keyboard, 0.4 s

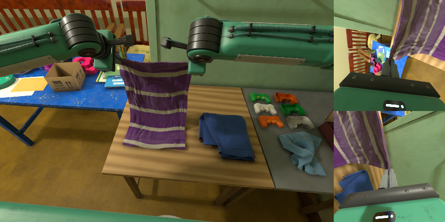R 94 309 492, 5 72 69, 6 -69 72, 3. L -177 309 516, 10 71 70, -5 70 -71, 3. Base. Head 5 49. Camera 1438, 0 75 66, 100 0 0

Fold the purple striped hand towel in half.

R> d3 f38 w38 k1 x2 L> d3 f38 w38 k1 q1 j1 x3
